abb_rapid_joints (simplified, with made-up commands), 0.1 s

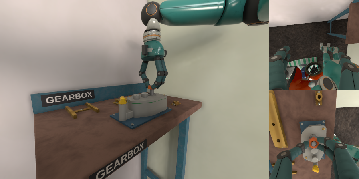R joints 100 93 -62 113 102 -93 -142, 457 -329 100, -3 -2 -100, -99 -15 4, 20, tips 0 -22 145, 12 15 146, -12 15 146. L joints 38 139 16 99 -38 102 -61, 366 328 344, 0 0 -100, 0 -100 0, 126, tips 0 75 145, 12 -74 147, -12 -74 147. Torso joints 367. Base. Head -34 10. Camera 170 -53 147, 81 -56 -17, -57 -82 0
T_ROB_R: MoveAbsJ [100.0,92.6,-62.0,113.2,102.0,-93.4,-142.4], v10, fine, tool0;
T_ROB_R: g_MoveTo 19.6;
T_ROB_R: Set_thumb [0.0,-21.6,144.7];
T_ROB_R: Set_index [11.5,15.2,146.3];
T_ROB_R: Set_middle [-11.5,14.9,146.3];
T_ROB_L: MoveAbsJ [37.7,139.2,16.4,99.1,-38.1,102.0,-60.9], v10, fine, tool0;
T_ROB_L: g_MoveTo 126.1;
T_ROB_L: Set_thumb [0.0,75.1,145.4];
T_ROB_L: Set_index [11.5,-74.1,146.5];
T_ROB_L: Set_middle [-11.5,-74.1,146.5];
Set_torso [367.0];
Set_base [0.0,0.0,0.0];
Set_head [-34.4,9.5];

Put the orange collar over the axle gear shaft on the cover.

T_ROB_R: MoveAbsJ [99.4,92.6,-62.2,113.4,101.6,-92.7,-142.4], v40, fine, tool0;
T_ROB_R: g_MoveTo 4.6;
T_ROB_R: Set_thumb [0.0,-9.5,140.5];
T_ROB_R: Set_index [11.5,7.0,143.8];
T_ROB_R: Set_middle [-11.5,5.0,142.4];
